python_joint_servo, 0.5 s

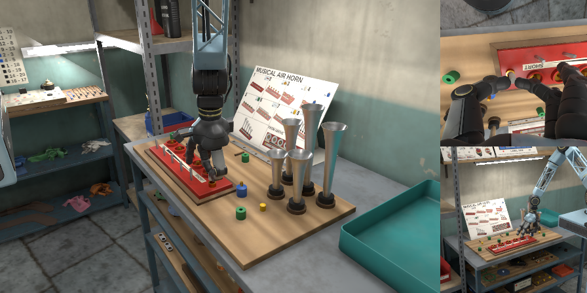R joints 20 53 32 120 -62 22 -22, 600 93 79, 1 11 -99, 15 98 11, 6, tips 0 -17 158, 30 94 176, 0 12 160, -30 97 176. Torso joints 708. Base. Camera 210 -593 523, 48 77 -42, 84 -54 -4
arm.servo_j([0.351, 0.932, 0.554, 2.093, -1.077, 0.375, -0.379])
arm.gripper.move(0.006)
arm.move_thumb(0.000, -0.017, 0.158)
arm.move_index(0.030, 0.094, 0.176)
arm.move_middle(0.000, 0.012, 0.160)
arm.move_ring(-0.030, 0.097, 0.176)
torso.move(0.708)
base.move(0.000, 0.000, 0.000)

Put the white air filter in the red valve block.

arm.servo_j([0.338, 0.933, 0.543, 2.088, -1.086, 0.381, -0.366])
arm.gripper.move(0.000)
arm.move_thumb(0.000, -0.012, 0.156)
arm.move_middle(0.000, 0.004, 0.157)
